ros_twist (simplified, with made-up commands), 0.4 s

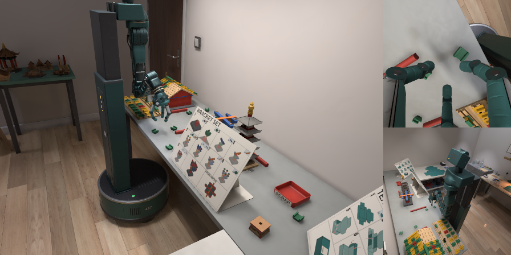R 93 -283 99, 1 -1 -100, -38 92 -1, 51, tips 0 -34 153, 29 17 152, -29 17 153. Base. Camera -503 -1500 729, 50 74 -45, 84 -53 5

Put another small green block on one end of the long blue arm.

twist: {linear: {x: -0.074, y: 0.034, z: -0.085}, angular: {x: 0.02, y: 0.00, z: -0.17}}
gripper: {position: 0.051}
thumb: {thumb_x: 0.000, thumb_y: 0.000, thumb_z: 0.000}
index: {index_x: 0.000, index_y: 0.000, index_z: 0.000}
middle: {middle_x: 0.000, middle_y: 0.000, middle_z: 0.000}
cmd_vel: {linear: {x: 0.000, y: 0.000}, angular: {z: 0.000}}
